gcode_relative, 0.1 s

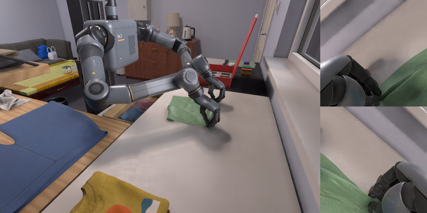R 631 -199 781, 1 0 -100, 100 -2 1, 0, tips 16 46 120, 24 57 124, 6 57 124, -13 54 121. L 636 30 782, 1 -1 -100, -100 3 -1, 0, tips 15 -45 120, 24 -57 124, 6 -57 123, -13 -53 121. Base. Camera 673 -876 1199, -33 82 -47, 93 37 0

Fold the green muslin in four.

T1 G91 G1 X0.2 Y-0.7 Z5.7
T2 G91 G1 X0.2 Y-0.3 Z5.0
